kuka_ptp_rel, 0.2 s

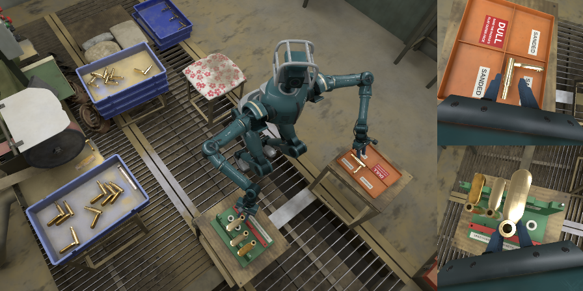R joints 109 82 -116 102 -118 76 81, 453 -536 690, 27 -40 -88, -83 -55 -1, 27. L joints 88 75 -120 108 -132 39 62, 471 393 552, 51 3 -86, 8 -100 1, 37. Torso joints 127. Base. Camera 720 -884 2259, -40 26 -88, 51 86 2

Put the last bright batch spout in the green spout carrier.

R: PTP_REL {A1 -2.01, A2 0.00, A3 -0.67, A4 -2.70, A5 -0.45, A6 -3.51, A7 -1.07}
R: GRIP(0.0)
L: PTP_REL {A1 -3.22, A2 -2.29, A3 0.11, A4 -3.18, A5 -2.54, A6 -2.62, A7 2.60}
